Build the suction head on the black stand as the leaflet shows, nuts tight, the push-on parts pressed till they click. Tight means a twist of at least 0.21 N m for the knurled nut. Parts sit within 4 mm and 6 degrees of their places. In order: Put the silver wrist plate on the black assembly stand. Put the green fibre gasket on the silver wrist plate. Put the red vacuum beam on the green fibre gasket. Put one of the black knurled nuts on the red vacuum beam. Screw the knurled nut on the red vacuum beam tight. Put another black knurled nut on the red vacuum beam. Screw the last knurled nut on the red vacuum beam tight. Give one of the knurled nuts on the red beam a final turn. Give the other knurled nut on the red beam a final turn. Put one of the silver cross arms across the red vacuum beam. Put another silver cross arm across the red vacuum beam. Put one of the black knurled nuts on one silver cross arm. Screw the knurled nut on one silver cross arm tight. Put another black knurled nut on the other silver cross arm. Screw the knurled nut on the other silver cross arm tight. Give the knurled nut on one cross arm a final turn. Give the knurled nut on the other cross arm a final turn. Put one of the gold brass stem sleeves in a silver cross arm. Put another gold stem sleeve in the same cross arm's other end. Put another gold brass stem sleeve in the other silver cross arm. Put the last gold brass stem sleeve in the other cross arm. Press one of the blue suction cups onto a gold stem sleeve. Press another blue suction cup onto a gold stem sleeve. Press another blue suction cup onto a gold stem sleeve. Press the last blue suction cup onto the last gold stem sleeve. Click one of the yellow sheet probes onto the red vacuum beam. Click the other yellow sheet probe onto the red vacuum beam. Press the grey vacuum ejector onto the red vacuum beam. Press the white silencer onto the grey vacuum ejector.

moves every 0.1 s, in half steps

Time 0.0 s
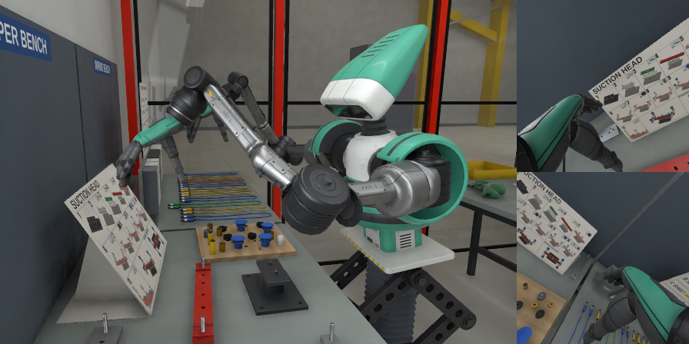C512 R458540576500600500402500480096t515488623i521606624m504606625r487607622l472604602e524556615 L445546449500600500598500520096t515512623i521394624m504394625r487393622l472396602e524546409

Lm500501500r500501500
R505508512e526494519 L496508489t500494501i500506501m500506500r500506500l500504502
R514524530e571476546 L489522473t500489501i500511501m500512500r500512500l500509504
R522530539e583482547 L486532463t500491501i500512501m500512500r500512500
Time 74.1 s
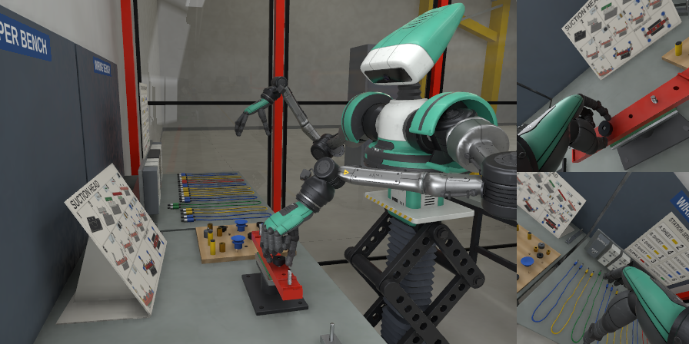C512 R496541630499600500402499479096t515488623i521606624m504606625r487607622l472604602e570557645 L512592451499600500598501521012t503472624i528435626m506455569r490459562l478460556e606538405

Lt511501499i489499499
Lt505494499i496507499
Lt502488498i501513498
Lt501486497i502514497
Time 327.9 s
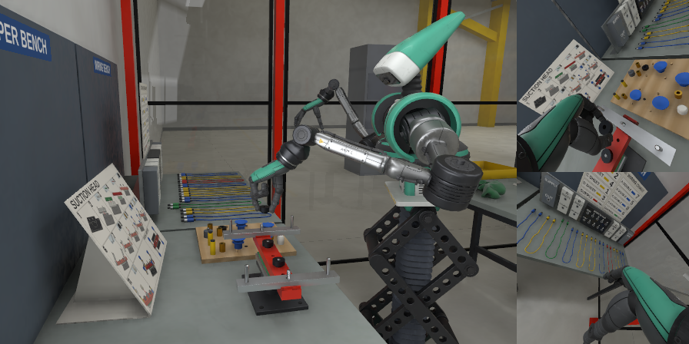C512 R561541704500600500402499519096t515488623i521606624m504606625r487607622l472604602e631560687 L505575490499600501595501469012t515471624i515434625m507455563r490458556l478459551e602549446

L522496388e540544512
L522498388e532532511
L522500388e526522509
L520504390e521514507
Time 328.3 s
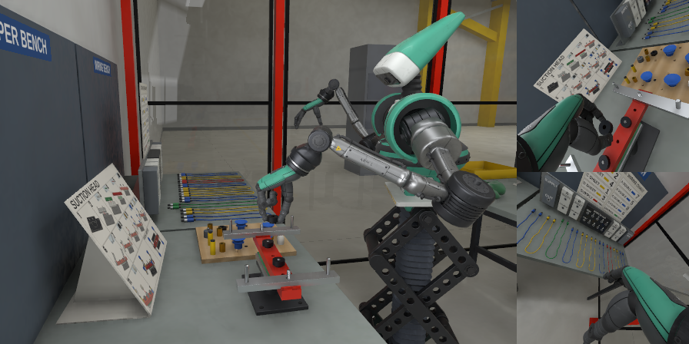C512 R561541704499600500402499519096t515488623i521606624m504606625r487607622l472604602e631560687 L509574467499600501595501469012t515471624i515434625m507455563r490458556l478459551e610557448

L522510388e515510504
L520510390e510506503
L521516393e507502501
L518522399e503498500
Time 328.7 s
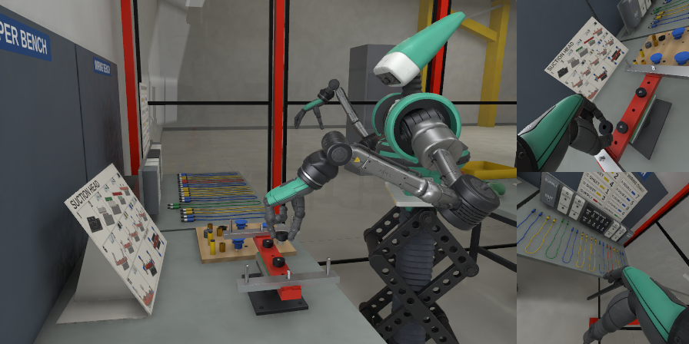C512 R561541704499600500402499519096t515488623i521606624m504606625r487607622l472604602e631560687 L513577444499600500595501469012t515471624i515434625m507455563r490458556l478459551e612558449

L516530415e500498500
L511530442500500500500t500491497r500499499
L507526467
hold
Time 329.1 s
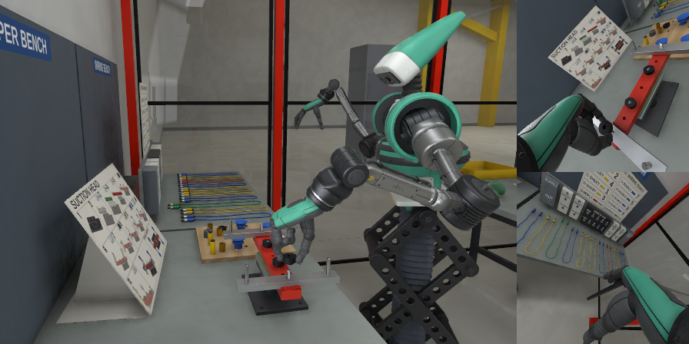C512 R561541704499600500402499519096t515488623i521606624m504606625r487607622l472604602e632560687 L516583430499600501595501469012t515471624i515434625m507455563r490457556l478459551e612559449

hold
hold
hold
hold
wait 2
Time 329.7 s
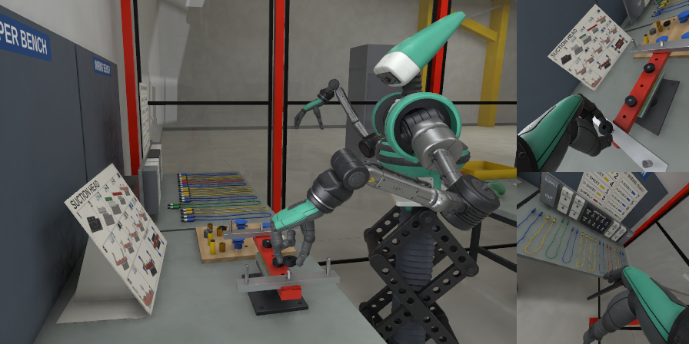C512 R561541704500600500402499519096t515488623i521606624m504606625r487607622l472604602e631560687 L516583430499600500595501469012t515471624i515434625m507455563r490457556l478459551e612559450

L500500500
L498504499
L498506496499500502500
L498506496
L500506497
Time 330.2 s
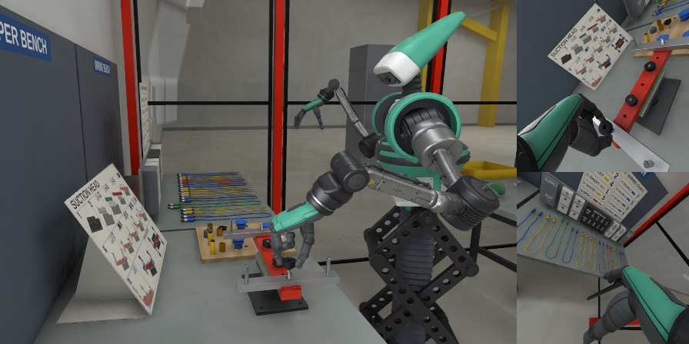C512 R561541704500600500402499519096t515488623i521606624m504606625r487607622l472604602e631560687 L515584430498600500595501469012t515471624i515434625m507455563r490457556l478459551e612559450

L500504500
L500504500
L500504500
L500506500502500501500
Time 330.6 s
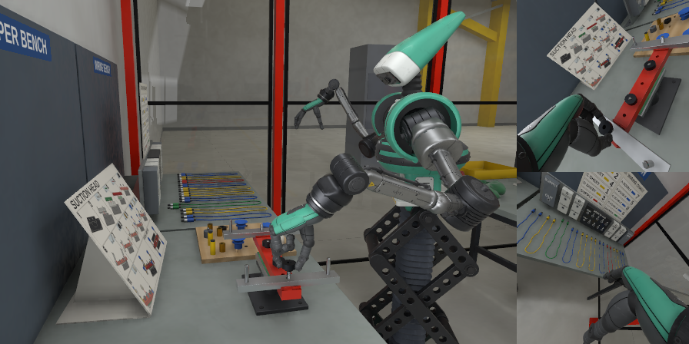C512 R561541704500600500402499519096t515488623i521606624m504606625r487607622l472604602e632560687 L515585429499600500595501469012t515471624i515434625m507455563r490457556l478459551e612559450

L500506500
L500506500
L500506500
L500508500
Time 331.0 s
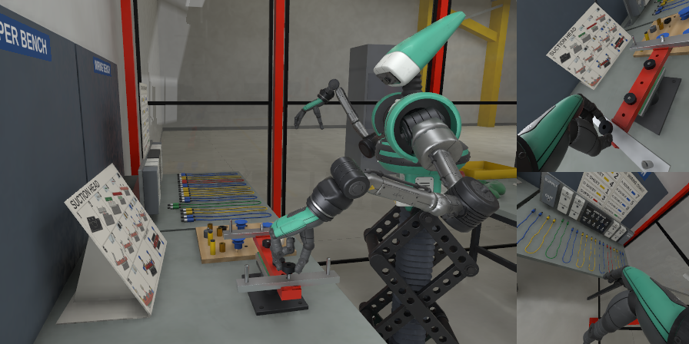C512 R561541704500600500402499519096t515488623i521606624m504606625r487607622l472604602e632560687 L515587430498600500595502469012t515471624i515434625m507455563r490457556l478459551e612560450

L500508500
L500506500
L500506500
hold
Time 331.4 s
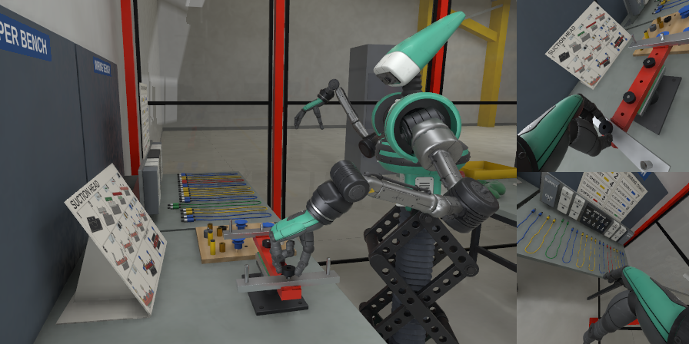C512 R561541704500600500402499519096t515488623i521606624m504606625r487607622l472604602e632560687 L515588430498600500595502469012t515471624i515434625m507455563r490457556l478459551e613561450

L500504500
hold
L500500500
L501500498
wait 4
Lt501489497i502511497
Lt500497499i500503499m500500501r500500501l500500501
Lt500505500i500495500m500500502r500501502l500501502
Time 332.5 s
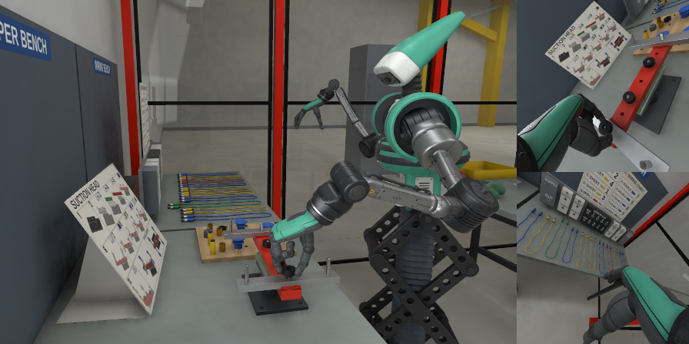C512 R561541704500600500402499519096t515488623i521606624m504606625r487607622l472604602e632560687 L515589430498600500595502469012t515472624i515433625m507455563r490457556l478459552e613561451

Lm500500503r500501503
Lm500500503l501501502
Lr500500502
Lm500500502l501500502
Lt500498500i500502500r500500501
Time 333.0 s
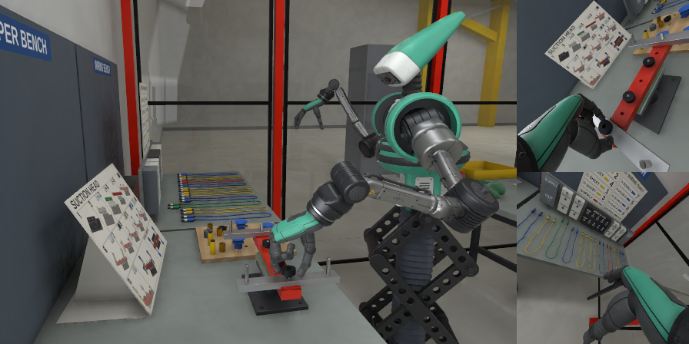C512 R561541704500600500402499519096t515488623i521606624m504606625r487607622l472604602e631560687 L516589429498600500595502469019t515476624i515429625m507455567r490458560l479460555e613561451

Lt500493499i500507499r500500501l500500501
Lt501488498i501512498m500500501
Lt501486497i502514497l500500501
Lt498489497m500500501
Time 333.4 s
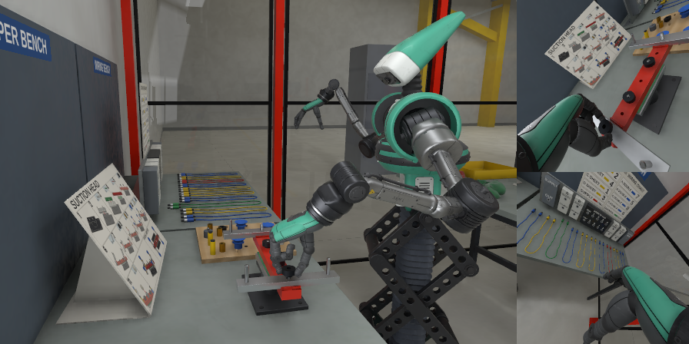C512 R561541704500600500402499519096t515488623i521606624m504606625r487607622l472604602e632560687 L515589429498600500595502469011t515471623i515434625m507456568r490458561l478460556e613561451

Lt497489497i503513497m500500501r500500501
Lt497488497i504513497
Lt496487498i504513497
Lt496486498i504514497
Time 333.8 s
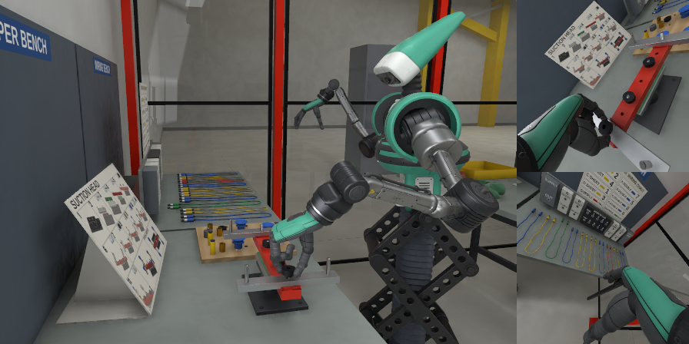C512 R561541704500600500402499519096t515488623i521606624m504606625r487607622l472604602e632560687 L515589430498600500595502469010t510470624i520434626m507456569r490458561l478460556e613561451

Lt497485497i504515496
Lt499485497i503515496m500500501
Lt500485498i501515496
Li499515496
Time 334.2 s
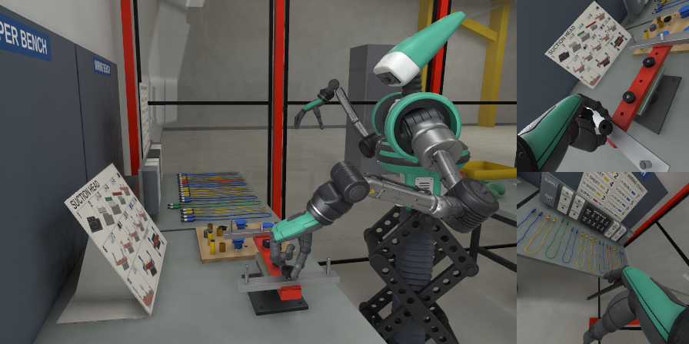C512 R561541704500600500402499519096t515488623i521606624m504606625r487607622l472604602e632560687 L515589430498600500595502469004t503465624i528438626m507456570r490458561l478460556e613561451

Lt496499500i502502500
Lt495502500i503499500
Lt497504500i502498500
Lt502506500i498495500
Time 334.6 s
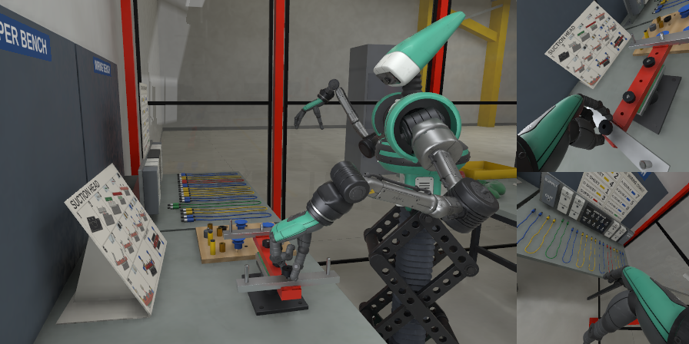C512 R561541704500600500402499519096t515488623i521606624m504606625r487607622l472604602e632560687 L515589429498600500595502469006t498467624i531437626m507456570r490458561l478460556e613561451

Lt509508500i491493500
Lt514507500i486493500
Lt513504499i487497499
Lt508498499i493503499
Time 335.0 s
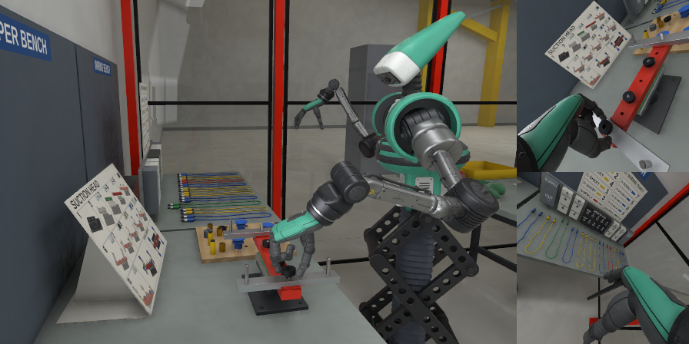C512 R561541704500600500402499519096t515488623i521606624m504606625r487607622l472604602e631560687 L515589429498600500595502469016t513474624i516430625m507456570r490458561l478460556e613561451

Lt504491498i498510498
Lt502487498i501514498
Lt499488498i502514498
Lt498488498i503513497
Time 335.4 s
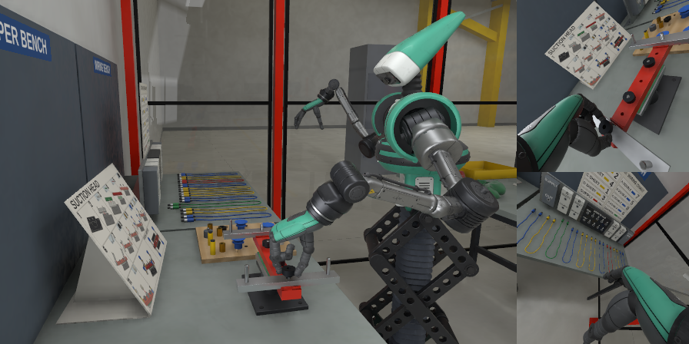C512 R561541704500600500402499519096t515488623i521606624m504606625r487607622l472604602e632560687 L515588430498600500595502469011t514471624i515433626m507456570r490458561l478460556e613561451

Lt497488497
Lt497487497i504513496
Lt497486497i505514496
Lt497485497i505515496
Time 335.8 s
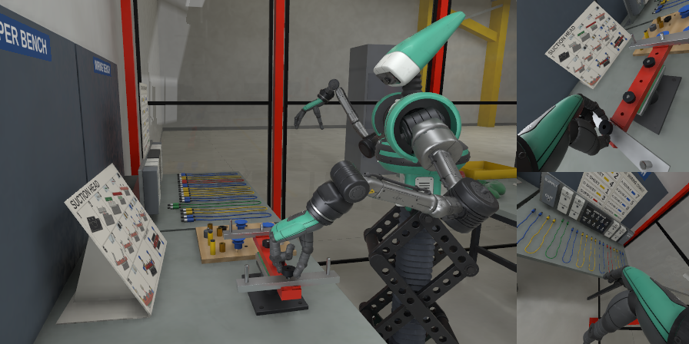C512 R561541704500600500402499519096t515488623i521606624m504606625r487607622l472604602e632560687 L515588430498600500595502469010t509470624i522434626m507456570r490458561l478460556e613561451

Lt498485497i503515496
Lt499485498i500516496
Lt501485498i499515496
Lt496497500i502504500
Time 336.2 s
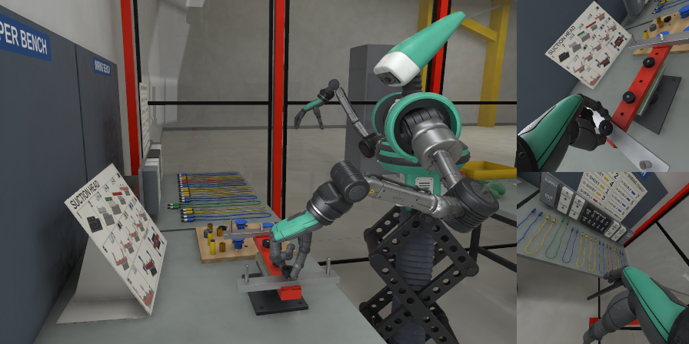C512 R561541704500600500402499519096t515488623i521606624m504606625r487607622l472604602e632560687 L515588430498600500595502469003t502465624i528438626m507456570r490458561l478460556e613561451

Lt496501500i504501500
Lt496502500i503499500
Lt500505500i500497499
Lt506507500i493494500
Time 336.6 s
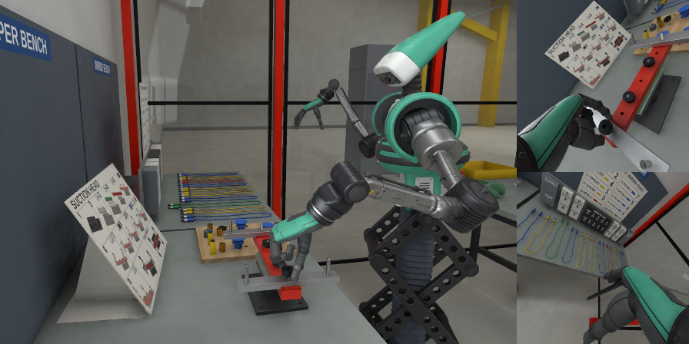C512 R561541704500600500402499519096t515488623i521606624m504606625r487607622l472604602e631560687 L515589429498600500595502469008t499468624i530436626m507456570r490458561l478460556e613561451

Lt513508500i488493500
Lt514506500i486495500
Lt510501499i491500499
Lt505493498i496507498
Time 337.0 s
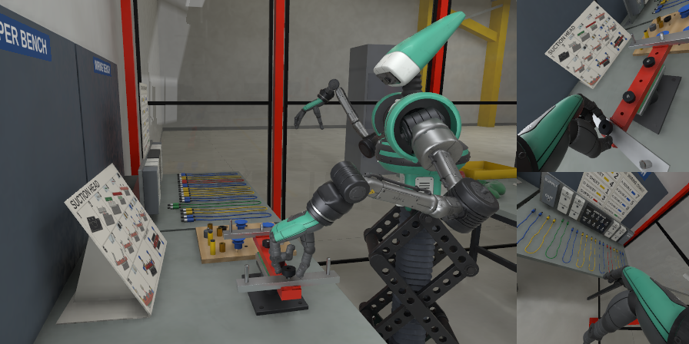C512 R561541704500600500402499519096t515488623i521606624m504606625r487607622l472604602e631560687 L515589429498600500595502469016t514474624i516431625m507456570r490458561l478460556e613561451

Lt502487498i500513498
Lt501487498i501514498
Lt498488497i502513497
Lt498488497i503513497
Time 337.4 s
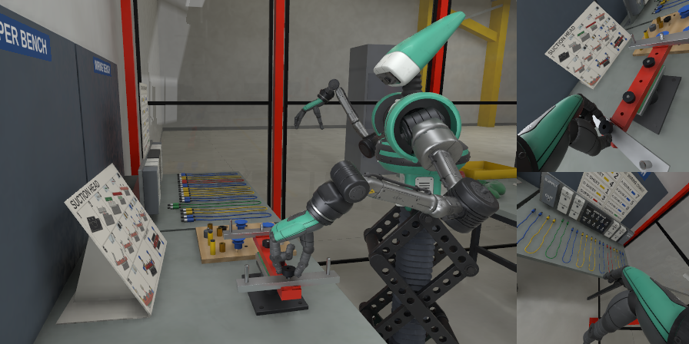C512 R561541704500600500402499519096t515488623i521606624m504606625r487607622l472604602e632560687 L515589430498600500595502469011t513471624i515433626m507456570r490458561l478460556e613561451

Lt497488497i504514496
Lt497487497i505514496
Lt497486497i505515496
Lt497485497i504515496
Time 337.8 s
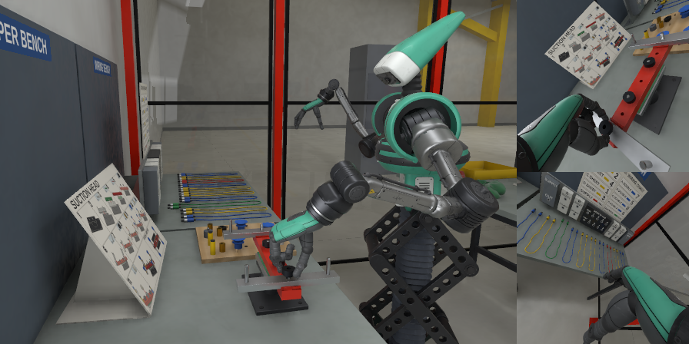C512 R561541704500600500402499519096t515488623i521606624m504606625r487607622l472604602e632560687 L515589430498600500595502469010t509470624i522434626m507456570r490458561l478460556e613561451

Lt499484498i502515496
Lt500485498i500516496
Lt502485498
Lt496500500i502502500
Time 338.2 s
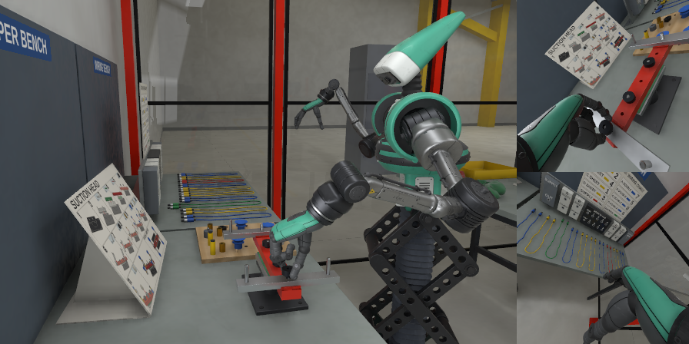C512 R561541704500600500402499519096t515488623i521606624m504606625r487607622l472604602e632560687 L515588430498600500595502469002t501465624i530439626m507456570r490458561l478460556e613561451

Lt495502500i503499500
Lt497504500i501498500
Lt503506500i496495500
Lt511508500i490492500
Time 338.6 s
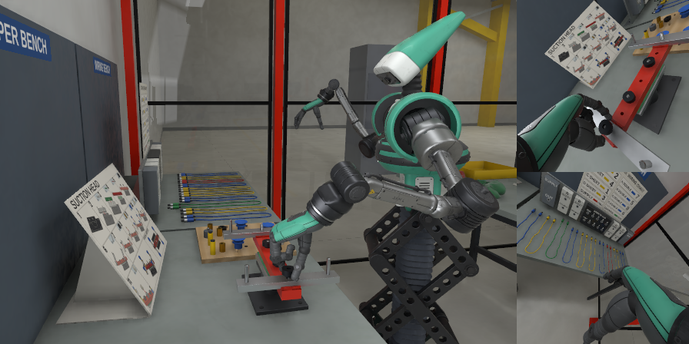C512 R561541704500600500402499519096t515488623i521606624m504606625r487607622l472604602e631560687 L515589429498600500595502469008t499469624i530436626m507456570r490458561l478460556e613561451

Lt515507500i486493500
Lt513503499i489498499
Lt507497499i494505499
Lt503490498i499511498
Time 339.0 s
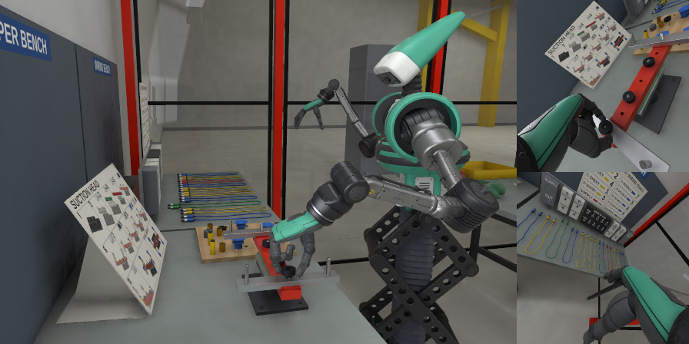C512 R561541704500600500402499519096t515488623i521606624m504606625r487607622l472604602e631560687 L515589429498600500595502469015t515473624i516431625m507456570r490458561l478460556e613561451

Lt501487497i501514497
Lt499488497i502514497
Lt498488498
Lt497488498i503513497
Lt497487497i504514496
Lt496486497i505514496
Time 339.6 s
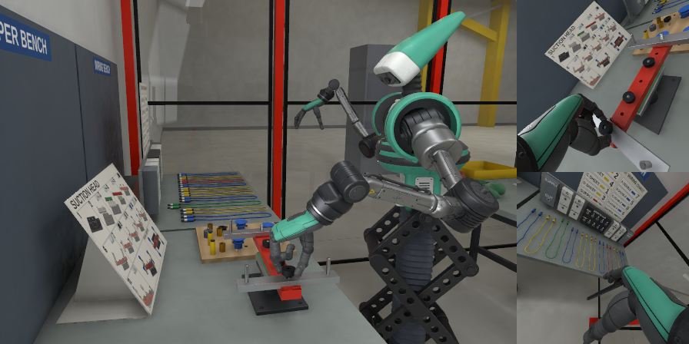C512 R561541704500600500402499519096t515488623i521606624m504606625r487607622l472604602e632560687 L515589430498600500595502469011t512471624i518433626m507456570r490458561l478460556e613561451

Lt496485497i504515496
Lt497484497i503516496
Lt499484497i501516496
Li499516496
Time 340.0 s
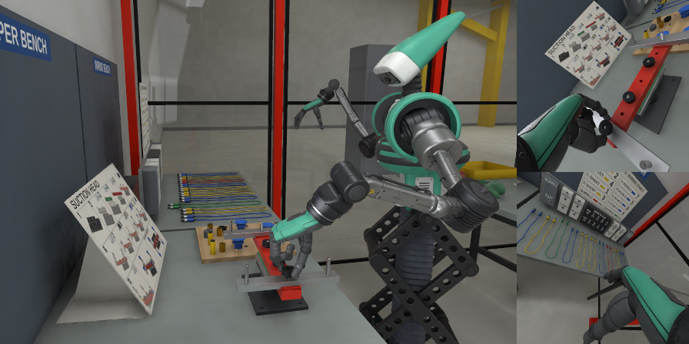C512 R561541704500600500402499519096t515488623i521606624m504606625r487607622l472604602e632560687 L515589430498600500595502469006t503466624i527436626m507456570r490458561l478460556e613561451

Lt497498500i502504499
Lt496501500i504501499
Lt497503500i504499499
Lt501505500i499497500
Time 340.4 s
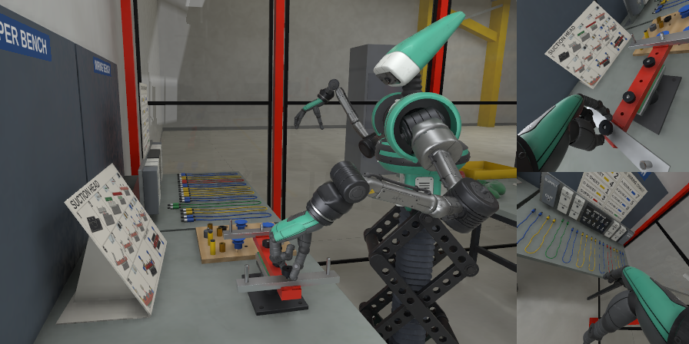C512 R561541704500600500402499519096t515488623i521606624m504606625r487607622l472604602e631560687 L515589429498600500595502469005t498466623i532438625m507456570r490458561l478460556e613561451

Lt508508500i492493500
Lt514508500i486493500
L500500500t514506500i486495500
Lt509499500i492501500
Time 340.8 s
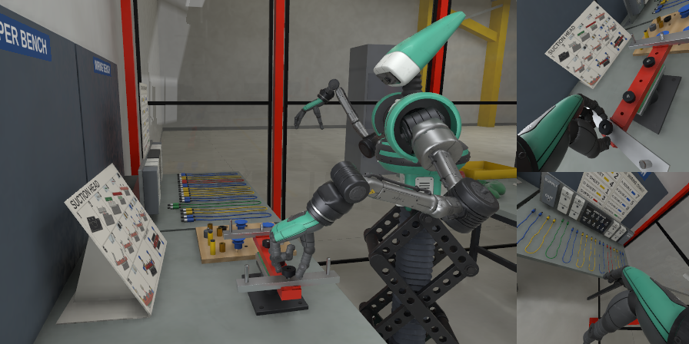C512 R561541704500600500402499519096t515488623i521606624m504606625r487607622l472604602e631560687 L516589429498600500595502469017t511475624i518430625m507456570r490458561l478460556e613561451

Lt504492499i497509499
Lt502486498i501514498
Lt499487497i502514497
Lt498488497
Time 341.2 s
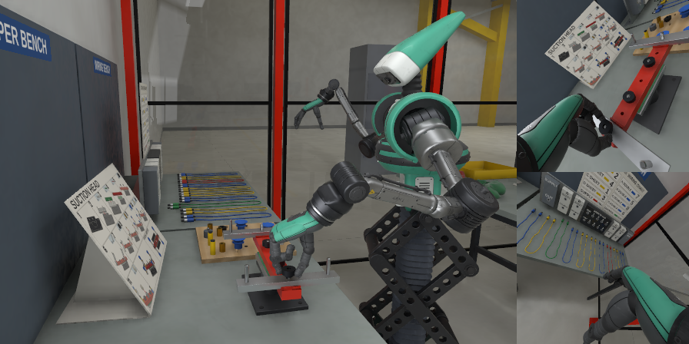C512 R561541704500600500402499519096t515488623i521606624m504606625r487607622l472604602e631560687 L515589429498600500595502469012t514471624i515433626m507456570r490458561l478460556e613561451

Lt498488497i503514496
Lt497487497i504514496
Lt497486497i505514496
Lt498485497i505515496
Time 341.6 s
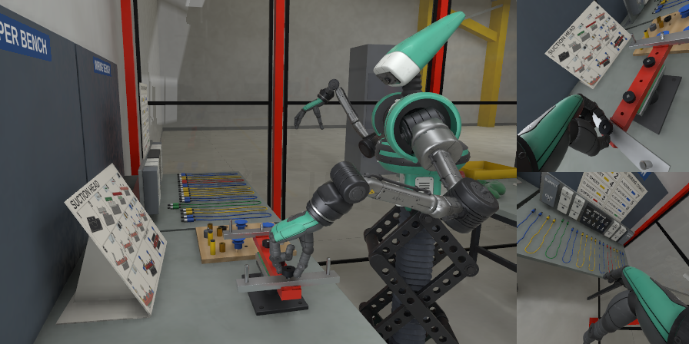C512 R561541704500600500402499519096t515488623i521606624m504606625r487607622l472604602e632560687 L515589429498600500595502469011t509470624i520434626m507456570r490458561l478460556e613561451

Lt499485497
Lt500485498i501516496
Lt502485498i500515496
Lt497497500i503504500
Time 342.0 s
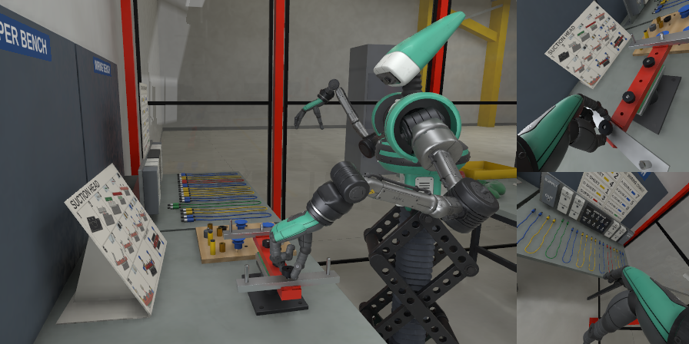C512 R561541704500600500402499519096t515488623i521606624m504606625r487607622l472604602e632560687 L515589430498600500595502469004t502465624i527438626m507456570r490458561l478460556e613561451

Lt496501500i503501500
Lt496502500i504499500
Lt499504500i501498499
Lt505507500i495494499
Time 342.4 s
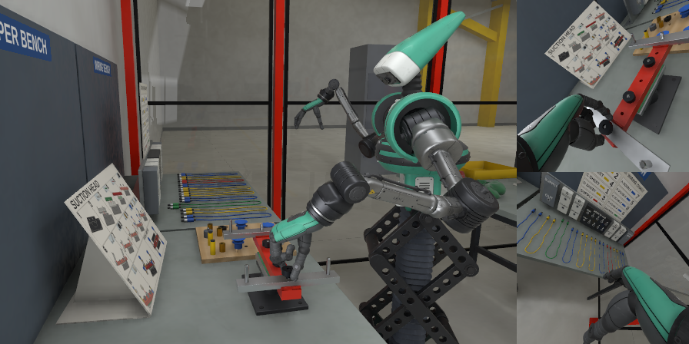C512 R561541704500600500402499519096t515488623i521606624m504606625r487607622l472604602e631560687 L515589429498600500595502469006t498467624i532437626m507456570r490458561l478460556e613561451

Lt512508500i488492500
Lt515507500i486494500
Lt511502500i489499500
Lt506495499i495506499
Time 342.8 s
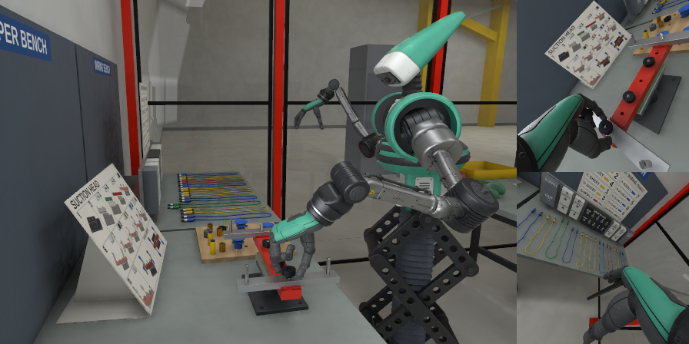C512 R561541704500600500402499519096t515488623i521606624m504606625r487607622l472604602e631560687 L516589429498600500595502469017t512475624i518430625m507456570r490458561l478460556e613561451

Lt502488498i499512498
Lt501486497i501514497
Lt498488497i502513497
Lt497488497i503513497
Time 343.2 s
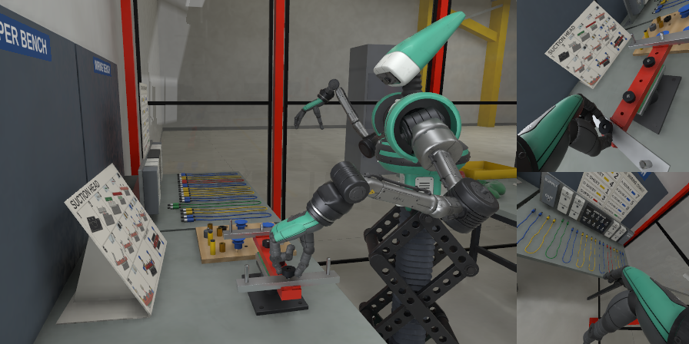C512 R561541704500600500402499519096t515488623i521606624m504606625r487607622l472604602e631560687 L515589429498600500595502469011t515471624i515434625m507456570r490458561l478460556e613561451

Lt497488497i504513497
Lt497487497i505513497
Lt497486497i505514496
Lt497485498i504514497
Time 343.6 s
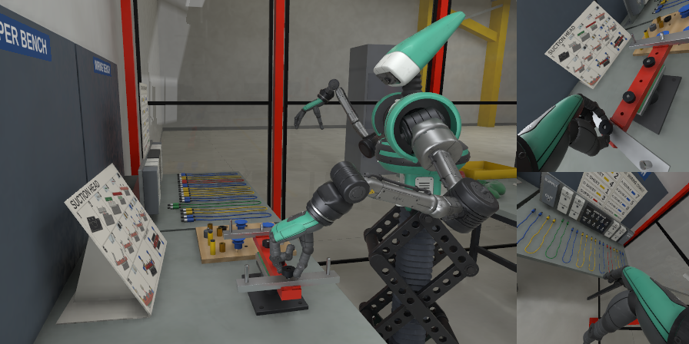C512 R561541704500600500402499519096t515488623i521606624m504606625r487607622l472604602e632560687 L515589429498600500595502469009t509469624i521435626m507456570r490458561l478460556e613561451

Lt498485498i502515497
Lt500485498i500515497
hold
Lt497499500i503502499
